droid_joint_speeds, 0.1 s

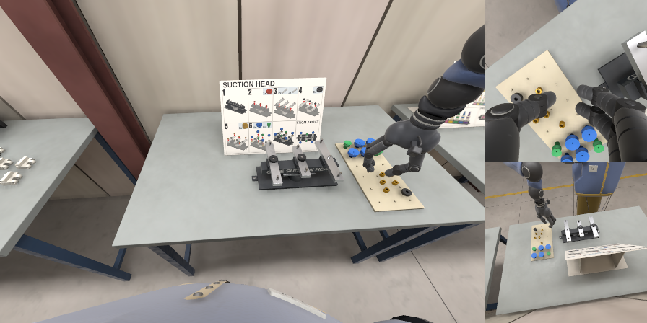R joints 132 62 -127 130 -79 16 88, 561 -381 125, 0 1 -100, 41 91 0, 31, tips 0 -27 177, 15 26 178, -15 26 178. Torso joints 614. Base. Camera 132 5 577, 65 11 -75, 16 -99 -1

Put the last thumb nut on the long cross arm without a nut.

[0.10, 0.43, -0.21, -0.20, -0.21, -0.19, -0.86, 0.80, 0.000, 0.000, 0.000, 0.000, 0.000, 0.000, 0.000, 0.000, 0.000, -0.007, 0.000, 0.000, 0.00]
